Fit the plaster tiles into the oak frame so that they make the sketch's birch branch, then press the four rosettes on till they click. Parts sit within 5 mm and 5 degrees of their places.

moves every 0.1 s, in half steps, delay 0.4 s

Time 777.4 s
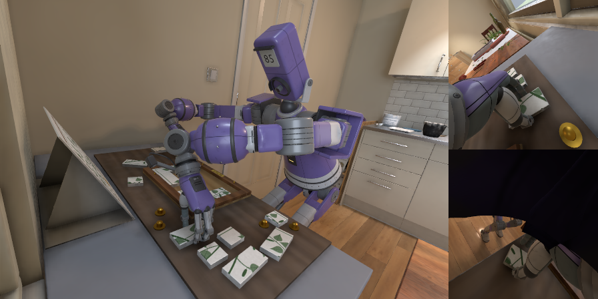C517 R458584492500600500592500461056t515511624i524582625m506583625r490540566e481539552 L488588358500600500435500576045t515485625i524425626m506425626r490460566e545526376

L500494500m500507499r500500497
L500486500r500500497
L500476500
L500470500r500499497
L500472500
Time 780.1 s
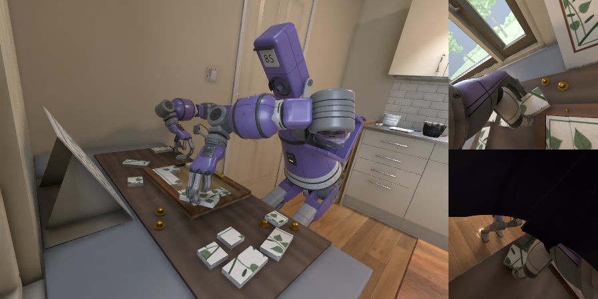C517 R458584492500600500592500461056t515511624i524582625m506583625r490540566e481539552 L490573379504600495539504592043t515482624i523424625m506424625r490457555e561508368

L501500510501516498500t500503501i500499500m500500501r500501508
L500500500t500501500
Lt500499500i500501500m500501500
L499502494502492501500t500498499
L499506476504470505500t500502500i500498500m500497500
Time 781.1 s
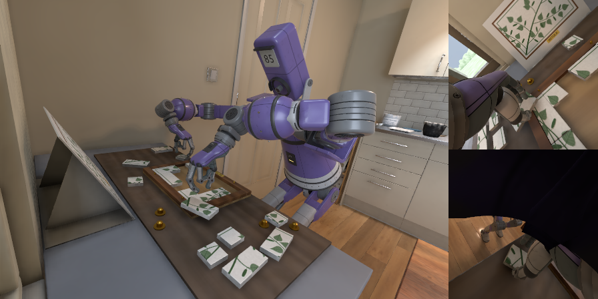C517 R458584492500600500592500460056t515511624i524582625m506583625r490540566e481539552 L490574389505600493581500559026t515473624i524431625m506431625r490460566e569508364

L499506494502494501500
L501500498500498500500
hold
hold
hold
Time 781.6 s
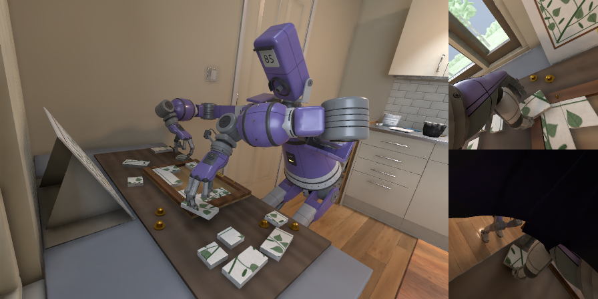C517 R458584492500600500592500461056t515511624i524582625m506583625r490540566e481539552 L490578380500600500551500586052t515487625i524420625m506419625r490460566e566511364

L500510500
L500518500
L500522500
L500518500499500502500
L500512500
L500506500
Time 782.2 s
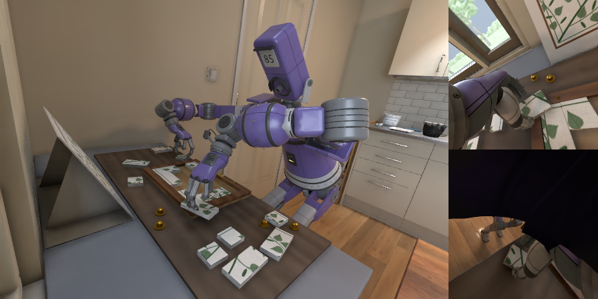C517 R458584492500600500592500460056t515511624i524582625m506583625r490540566e481539552 L490579380500600500551500586052t515487625i524420625m506419625r490460566e566512364

hold
hold
Lt500496500i500503500m500503500
Lt500490500i500508500m500509500
Lt500487500i500512500m500512500
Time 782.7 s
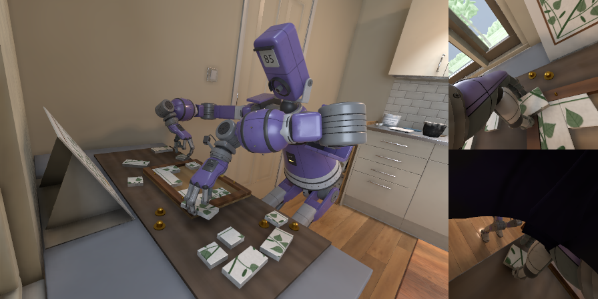C517 R458584492500600500592500460056t515511624i524582625m506583625r490540566e481539552 L490583380499600500551501586052t515487625i524420625m506419625r490460566e566514364

Lt500499500i500501500m500500499
Lt501493499m500501499r500500499
Lt501488497i499502499m500502498r500500497
Lt501487497i499505499m500505498
L500494500t501489498m500506498r500500497
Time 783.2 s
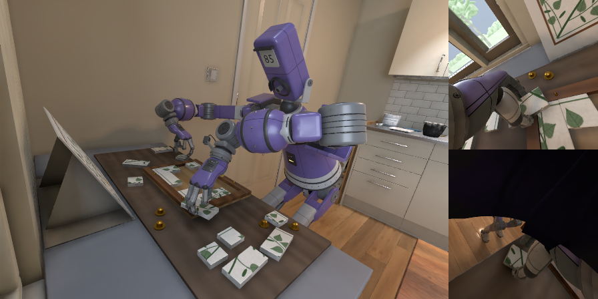C517 R458584492500600500592500460056t515511624i524582625m506583625r490540566e481539552 L490583380499600500551501586045t515484625i524424626m506424626r490460566e566514364

L500486500t501489498i500507499m500508498r500500497
L500476500m500507499
L500470500r500500497
L500472500
L500480500t500488499r500499497
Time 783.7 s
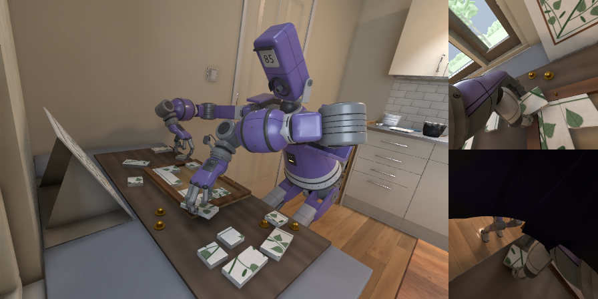C517 R458584492500600500592500460056t515511624i524582625m506583625r490540566e481539552 L490582380499600500551501586045t515482624i523422625m507423625r490460562e566514364

L500490500
L500496500
Lt501487498r500499499
hold
hold
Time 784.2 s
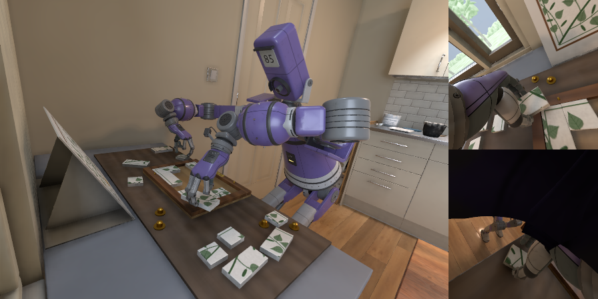C517 R458584492500600500592500460056t515511624i524582625m506583625r490540566e481539552 L490576380499600500551501586045t515483624i524423625m507423625r490459558e567511364

L501498506498508499500r500499499e501490503
L500494514499520497500
L501490524498536496500
L501490532498548496500
L502490542498560496500
L502492549499570494500e524494492
L501494550497574493500e520492494
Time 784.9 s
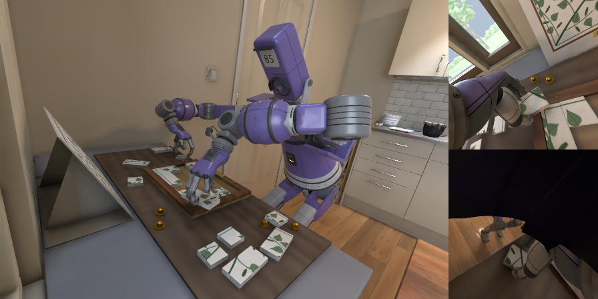C517 R458584492500600500592500460056t515511624i524582625m506583625r490540566e481539552 L490576381500600499556501583045t515483625i524423625m507423625r490457556e567510364

L502496549498574492500e515498495
L502500549499574490500e507504497
L502500549501572491500e501506498
L501502550502572489500e496504500
L502504549502572489500e482508505
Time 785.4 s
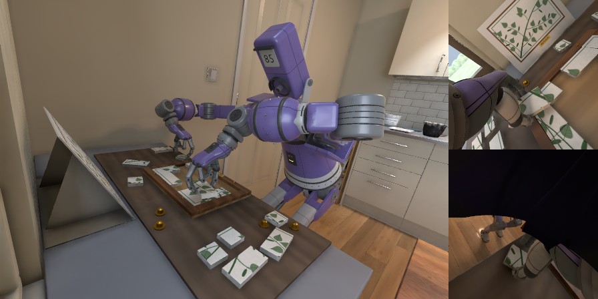C517 R458584492500600500592500460056t515511624i524582625m506583625r490540566e481539552 L491573392504600495592499540045t515483625i524423625m507423625r490457556e573509362

L500508548502572489500e474514507
L500510545502566489500
L501514539502556489500
L503516533501548491500
L501516524502536494500
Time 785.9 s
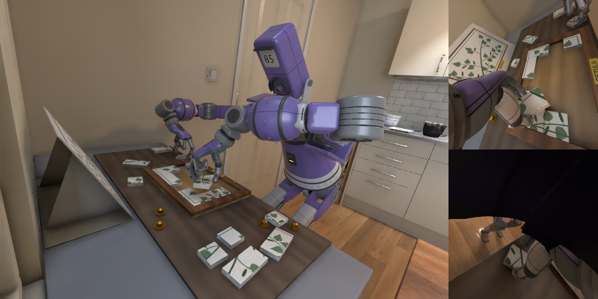C517 R458584492500600500592500461056t515511624i524582625m506583625r490540566e481539552 L492574405508599490596489473045t515483625i524423625m507423625r490457556e572510362

L500514514500524496500
L501510510502514497500
L501506506501506498500
L502510501
L500518500500502500500e496500502
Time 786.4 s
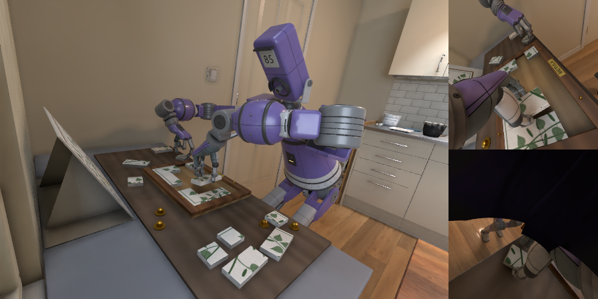C517 R458584492500600500592500461056t515511624i524582625m506583625r490540566e481539552 L492577415511599487571483431045t515483625i524423625m507423625r490457556e564516364

L500522500e497504501
L500520500
L500518500
L498512499
hold
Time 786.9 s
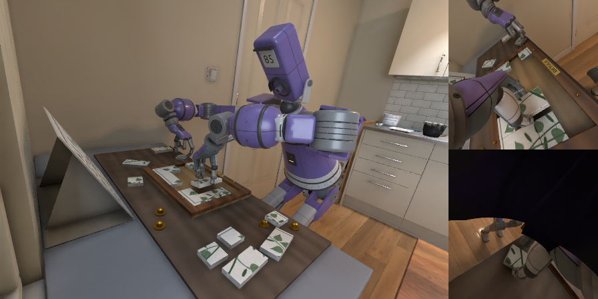C517 R458584492500600500592500460056t515511624i524582625m506583625r490540566e481539552 L492581416512598487565482426045t515483625i524423625m507423625r490457556e562517365

L500502500
Lt502487498m499506499
hold
hold
L500500496
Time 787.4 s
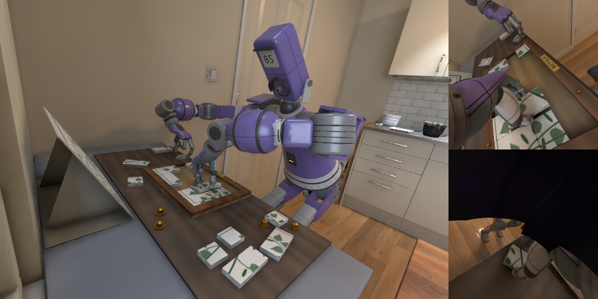C517 R458584492500600500592500461056t515511624i524582625m506583625r490540566e481539552 L492585416512598487565482426045t515483625i524423625m507423625r490457556e562519364

L503502492
L503502492
Lt501491499i499505500m500505499
L499502497t500497500i500502500m500502500
Lt500501500i500499500m500499500
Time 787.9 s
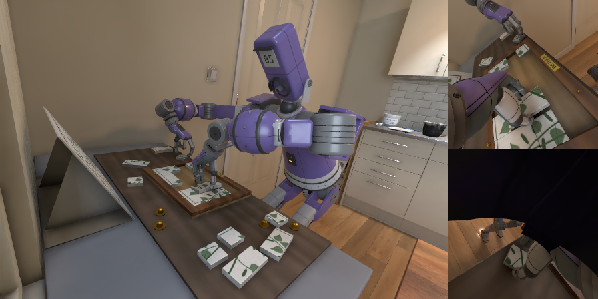C517 R458584492500600500592500460056t515511624i524582625m506583625r490540566e481539552 L492585416511598487565482426045t516483625i524423625m506423625r490457556e562520364

Lt500502500m500499500
Lt500502500i500498500m500498500
Lt500503500i500498500m500498500
hold
Lt500503500
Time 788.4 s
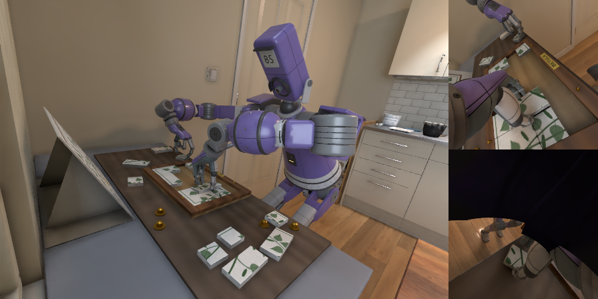C517 R458584492500600500592500460056t515511624i524582625m506583625r490540566e481539552 L492585415512598487565482426046t516484625i524422625m506422626r490457556e562520364

hold
L505500496t499502500
L507500493t500501500m500499500
L503496495t500499500
L499490502t500499500i500501500
L498474503
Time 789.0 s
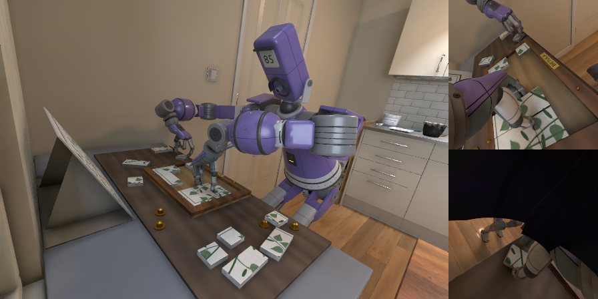C517 R458584492500600500592500461056t515511624i524582625m506583625r490540566e481539552 L492585415512598487565482426053t516487625i524419625m506420626r490457556e562520364

L500462500t500502500i500499500m500499500r500501502
L503462488501500503500t499502500r500501505
L509468470r500503506e529486488
L518474450503498502500r500502506e546494480
L525476431505498503500r500501505e562504473
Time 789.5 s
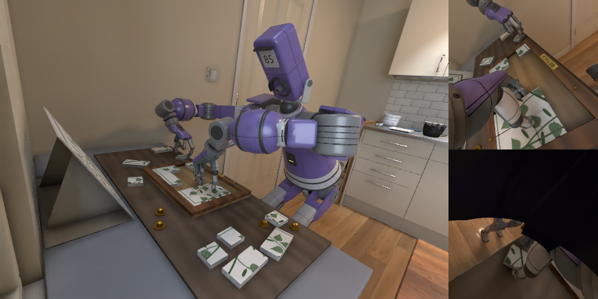C517 R458584492500600500592500460056t515511624i524582625m506583625r490540566e481539552 L493583414511598487565482426053t516487625i524420625m506419626r490457556e564519364

L531486411507498504500e573514471
L535492397507498507500r500500502e578518474
L539496390507496504500
L540500393507496504500
L536506399507498504500
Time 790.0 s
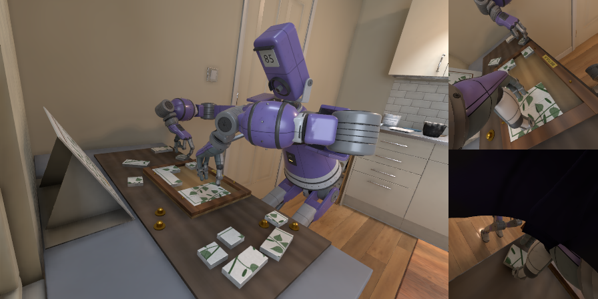C517 R458584492500600500592500460056t515511624i524582625m506583625r490540566e481539552 L496574404509599489566486426056t515489625i524418625m506418626r490460564e573517360

L535508401506498506500
L530518415504498505500e538514496
L525530431505498503500e523510498
L516538449503498502500e513518499
L511538464e506520499
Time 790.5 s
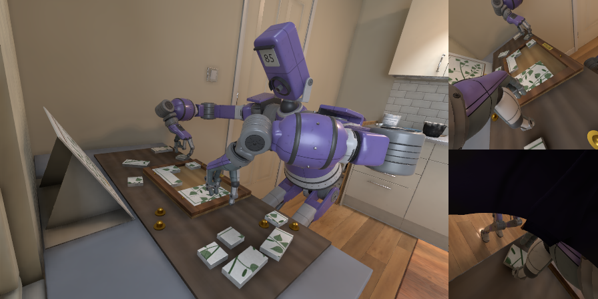C517 R458584492500600500592500460056t515511624i524582625m506583625r490540566e481539552 L506574377504600496568495427056t515489625i524418625m506418626r490460566e592523354

L508532479e503514499
L504518490500500500500e500504500
L502510497
hold
hold
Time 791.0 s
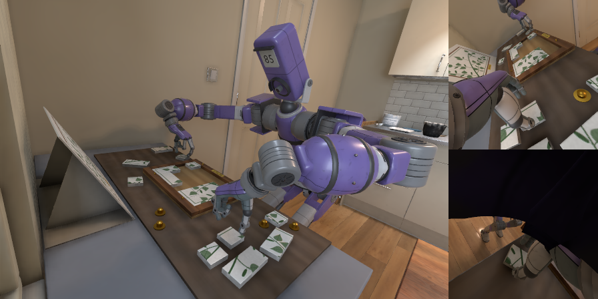C517 R458584492500600500592500461056t515511624i524582625m506583625r490540566e481539552 L512581360500600500570500428056t515489625i524418625m506418626r490460566e598528354

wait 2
L498508499
L499516497502498501500
L499518497
L501516498
L500512500
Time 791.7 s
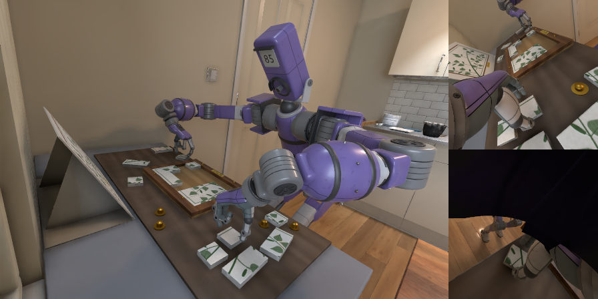C517 R458584492500600500592500460056t515511624i524582625m506583625r490540566e481539552 L513584358500600500570500428056t515489625i524418625m506418626r490460566e598529354

L500506500
hold
Lt500498500i500503500m500503500
Lt500492500i500509500m500509500
Lt500488500i500512500m500513500
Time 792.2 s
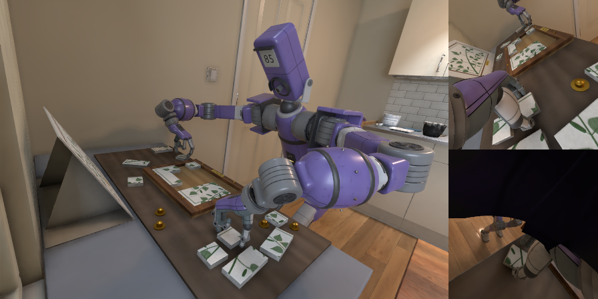C517 R458584492500600500592500461056t515511624i524582625m506583625r490540566e481539552 L513588358500600501570501429056t515489625i524418625m506418626r490460566e598531354

Lt500489500i500512500m500512500
Lt500497500i499500500m500500499
Lt500491498i499500499m500501498r500500498
Lt501486497i499502498m500503497r500500497
Lt501488498i499505499r500500497
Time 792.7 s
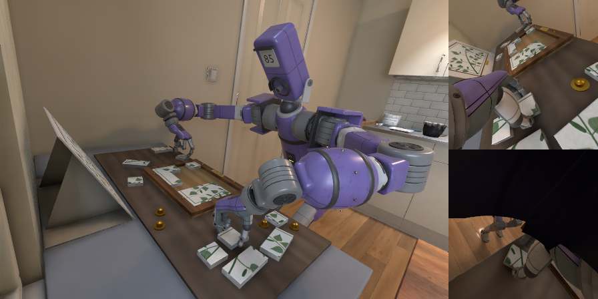C517 R458584492500600500592500461056t515511624i524582625m506583625r490540566e481539552 L513588358500600501570501429046t515485625i524425626m506424626r490460566e598531354

Lt501488498i499508499m500508498r500500497
L500494500r500500497
L500486500r500500497
L500476500
L500470500i500506499m499506499r500499497
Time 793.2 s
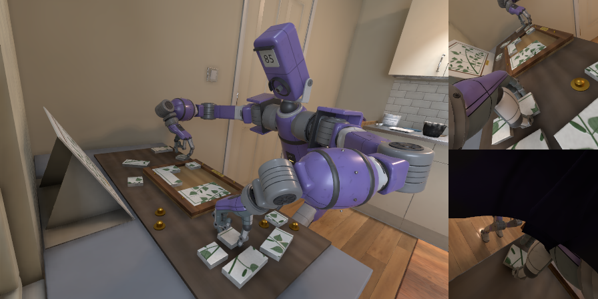C517 R458584492500600500592500460056t515511624i524582625m506583625r490540566e481539552 L513588358500600501570501429045t515483624i524424625m507423625r490460563e598531354

L500474500
L500482500
L500490500r500499499
hold
hold
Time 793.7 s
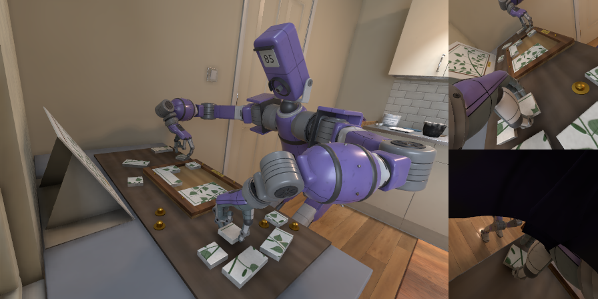C517 R458584492500600500592500460056t515511624i524582625m506583625r490540566e481539552 L513584358500600501570501429045t515484624i524425625m506425625r490460559e598529354

Lr500499499
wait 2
L491484511500492500500
L480468523499482502500
L469464542498468503500
L458470554497456505500e502472501
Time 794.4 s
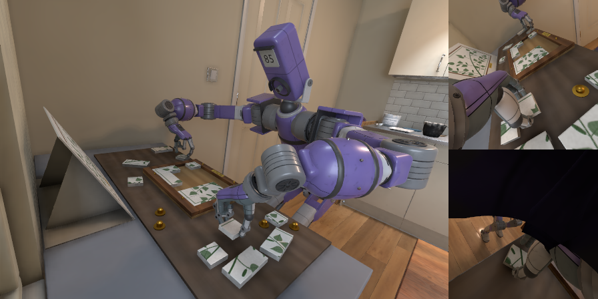C517 R458584492500600500592500460056t515511624i524582625m506583625r490540566e481539552 L513581358500600501570501429045t515484624i524425625m506424625r490457556e599529354

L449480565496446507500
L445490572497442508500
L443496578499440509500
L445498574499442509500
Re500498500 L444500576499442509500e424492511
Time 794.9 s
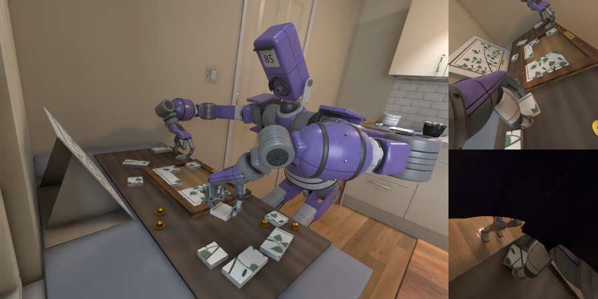C517 R458584492500600500592500460056t515511624i524582625m506583625r490540566e481539552 L505574367498600498587501450045t515484624i524425625m506424625r490457556e599525354

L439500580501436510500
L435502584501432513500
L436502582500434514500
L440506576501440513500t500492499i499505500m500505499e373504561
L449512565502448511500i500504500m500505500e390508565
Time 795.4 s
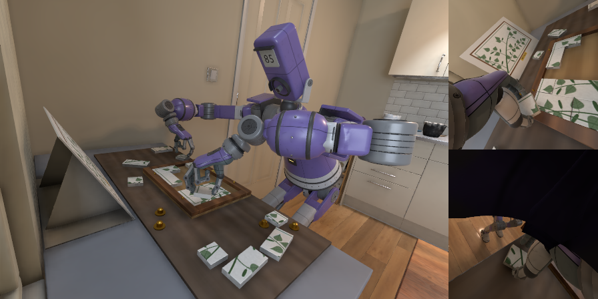C517 R458584492500600500592500461056t515511624i524582625m506583625r490540566e481539552 L490573387493600494600507503045t515484624i524425625m506425625r490457556e587519356

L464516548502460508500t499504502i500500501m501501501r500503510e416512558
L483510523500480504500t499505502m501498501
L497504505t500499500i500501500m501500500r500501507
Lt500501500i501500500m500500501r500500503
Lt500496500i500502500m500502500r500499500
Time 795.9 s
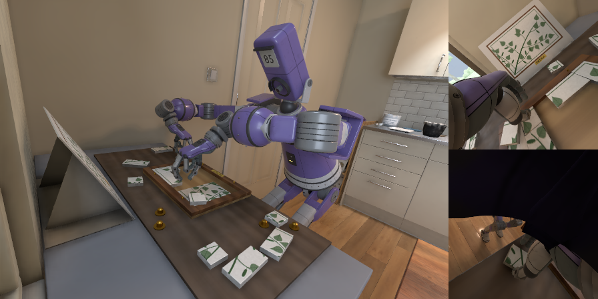C517 R458584492500600500592500461056t515511624i524582625m506583625r490540566e481539552 L474575407486599490583517554021t516470622i523433625m506434624r490457556e555520369

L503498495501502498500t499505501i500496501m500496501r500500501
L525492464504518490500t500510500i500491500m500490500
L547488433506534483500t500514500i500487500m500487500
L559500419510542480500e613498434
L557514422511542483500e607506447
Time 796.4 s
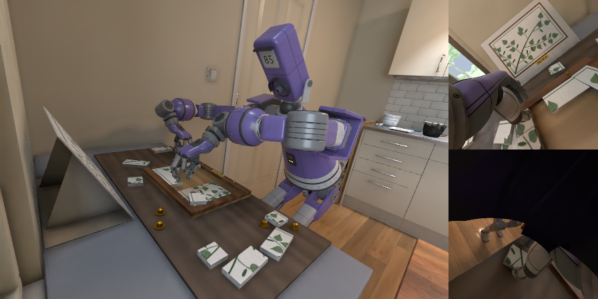C517 R458584492500600500592500461056t515511624i524582625m506583625r490540566e481540552 L473576409486598489580518558024t515472624i524433625m507433625r490460566e550521372

L539520449509528489500e572506470
L520520472504514493500e535506487
L506510490502506497500e509506496
hold
hold
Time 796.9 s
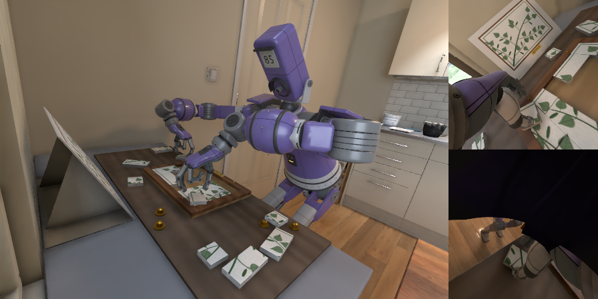C517 R458584492500600500592500460056t515511624i524582625m506583625r490540566e481540552 L486577392498600499595502531051t515486624i524420625m507420625r490460566e571520360

hold
hold
L501510498
L502518497499500502500
L502520497
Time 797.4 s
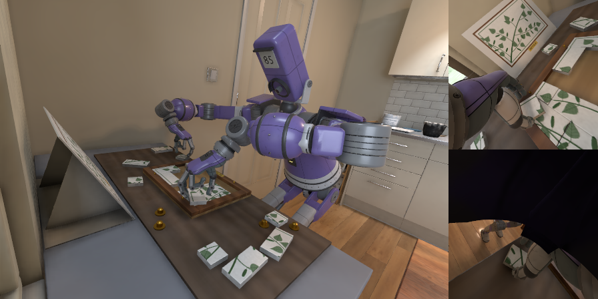C517 R458584492500600500592500461056t515511624i524582625m506583625r490540566e481540552 L487579390500600500596500527052t515486624i524420625m507419625r490460566e576522358

L500516500
L500512500
L500508500
hold
hold
Lt500496500i500503500m500503500
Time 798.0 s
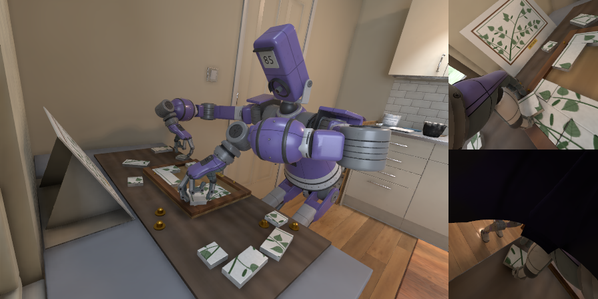C517 R458584492500600500592500460056t515511624i524582625m506583625r490540566e481540552 L488582389499600500596501527052t515486624i524420625m507419625r490460566e576524358

Lt500490500i500508500m500508500
Lt500487500i500512500m500512500
Lt500499500i500501500m500501500
Lt500494499i499501499m499501499r500500499
Lt501488498i499502499m499502498r500500497
L500500500t501487498i499505499m500505498
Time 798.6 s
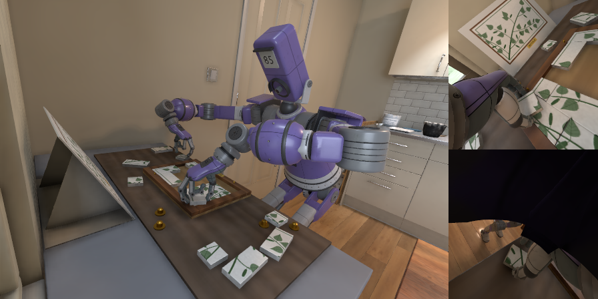C517 R458584492500600500592500460056t515511624i524582625m506583625r490540566e481540552 L488583389499600500596501527046t515484624i524422626m507422625r490460566e576524358

L500492500r500500497
L500484500i500507499m500507498r500500497
L500476500t501488498m500506499r500500497
L500472500r500500497
L500474500
